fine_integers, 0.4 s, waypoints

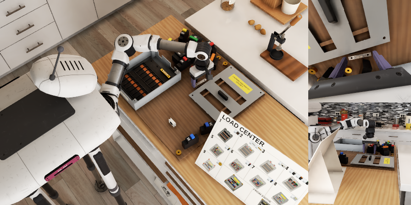R 750 -83 44, 0 0 -100, -100 9 0, 76. Base. Camera -8 -806 1476, 30 45 -84, 78 -62 -6
75036,-8265,4379,-21181,23193,2,7645,0,0,0

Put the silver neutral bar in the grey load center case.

75065,-8235,2710,-21178,23198,-14,7645,-20,-13,1
